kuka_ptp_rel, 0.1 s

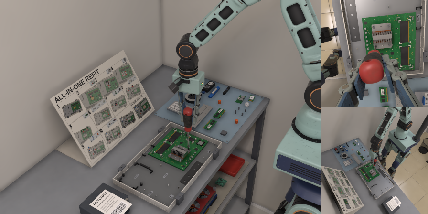R joints -6 24 8 116 -4 42 -83, 440 98 186, -3 1 -100, 99 17 -2, 30. Torso joints 442. Base. Camera -136 1072 1077, 47 -65 -60, -83 -56 -3

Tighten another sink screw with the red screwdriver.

PTP_REL {A1 -2.25, A2 -0.11, A3 -2.60, A4 0.09, A5 1.66, A6 -0.22, A7 11.07}
GRIP(21.3)
